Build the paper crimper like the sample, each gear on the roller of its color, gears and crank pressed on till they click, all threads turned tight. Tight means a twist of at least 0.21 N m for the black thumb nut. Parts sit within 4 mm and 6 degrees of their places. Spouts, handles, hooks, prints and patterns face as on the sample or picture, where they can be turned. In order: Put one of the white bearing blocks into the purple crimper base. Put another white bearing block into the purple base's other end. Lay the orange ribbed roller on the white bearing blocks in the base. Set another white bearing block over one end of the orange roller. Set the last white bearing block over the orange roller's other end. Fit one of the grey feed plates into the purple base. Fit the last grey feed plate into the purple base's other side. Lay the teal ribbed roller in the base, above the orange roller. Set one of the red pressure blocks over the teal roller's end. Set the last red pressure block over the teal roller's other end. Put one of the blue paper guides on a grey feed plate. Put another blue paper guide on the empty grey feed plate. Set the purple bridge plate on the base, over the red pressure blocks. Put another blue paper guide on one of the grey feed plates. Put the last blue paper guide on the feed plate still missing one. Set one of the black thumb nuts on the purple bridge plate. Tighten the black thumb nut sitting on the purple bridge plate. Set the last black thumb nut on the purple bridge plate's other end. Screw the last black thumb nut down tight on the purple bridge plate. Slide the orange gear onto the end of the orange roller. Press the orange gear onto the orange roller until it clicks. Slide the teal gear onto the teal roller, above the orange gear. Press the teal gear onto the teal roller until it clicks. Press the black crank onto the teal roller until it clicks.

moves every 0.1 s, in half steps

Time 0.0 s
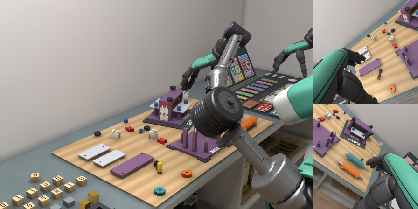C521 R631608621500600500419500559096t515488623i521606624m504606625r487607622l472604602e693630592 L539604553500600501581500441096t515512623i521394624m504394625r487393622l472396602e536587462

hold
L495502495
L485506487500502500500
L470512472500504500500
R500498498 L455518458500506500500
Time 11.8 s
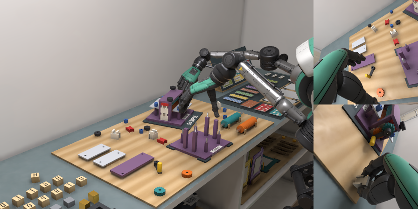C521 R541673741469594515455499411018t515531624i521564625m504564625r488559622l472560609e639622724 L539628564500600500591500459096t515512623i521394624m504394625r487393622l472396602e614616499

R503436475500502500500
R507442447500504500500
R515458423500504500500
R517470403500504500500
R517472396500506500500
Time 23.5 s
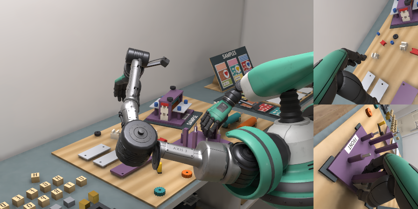C521 R560674621471594519438497422029t515525624i521569625m504569625r487567622l472568609e668619620 L479628577500600500537500407096t515512623i521394624m504394625r487393622l472396602e489617479

R500484500t500499500
R500468500
R500444500
R500422500t500497500i500503500m500503500r500503499l500503500
R500404498t500496500i500504500m500504500r500504499l500504500
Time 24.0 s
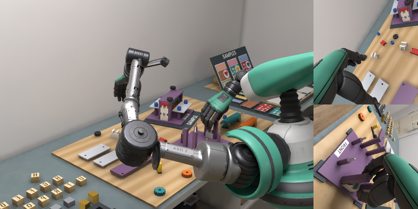C521 R560662621471594519438497422033t515523624i521571625m504571625r487572622l472574609e668616619 L479628577500600500537500407096t515512623i521394624m504394625r487393622l472396602e489617479

R502398500500502500500m500503500
R511412504496512499500
R520432510491524496500
R530456514489534494500
R531470514489536494500
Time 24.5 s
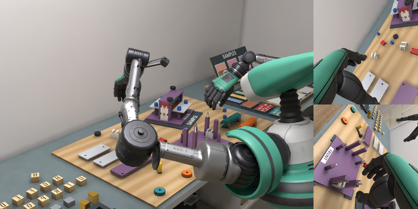C521 R565644623477596518425495434037t515521624i521573625m504573625r487574621l472576609e671610616 L479628577500600500537500407096t515512623i521394624m504394625r487393622l472396602e489617479

R531478514489536494500
R532480516489536494500
R531480514488536492500
R531478514488536492500
R531476514489538494500
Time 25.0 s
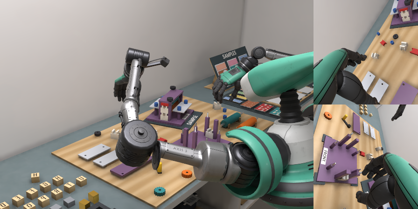C521 R573639626488598514408494462037t515521624i521573625m504573625r487574621l472576609e679608613 L479628577500600500537500407096t515512623i521394624m504394625r487393622l472396602e489617479

R532478516489538494500
R532478516489536494500
R532478516489536494500
R532478516489536494500
R532480516488536492500
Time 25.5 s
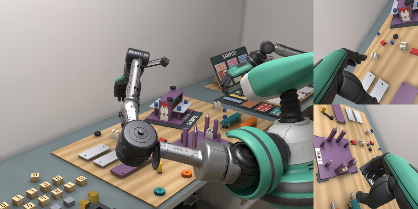C521 R582633630496600506400496494037t515521624i521573625m504573625r487574621l472576609e685608609 L479628577500600500537500407096t515512623i521394624m504394625r487393622l472396602e489617479

R528480515491534494500
R525482513491530494500
R520486508493522495500
R513490505495514497500e502506502
R507496503e500504502
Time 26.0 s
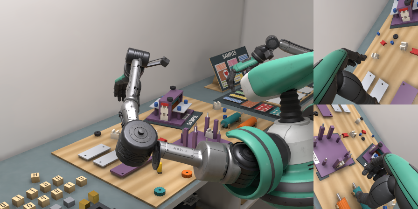C521 R587630632500600499401500515037t515521624i521573625m504573625r487574621l472576609e687607607 L479627577500600500537500407096t515512623i521394624m504394625r487393622l472396602e489617479

R502498502500502500500e500504502
hold
R500500498
hold
R502500502
R505498505500502500500
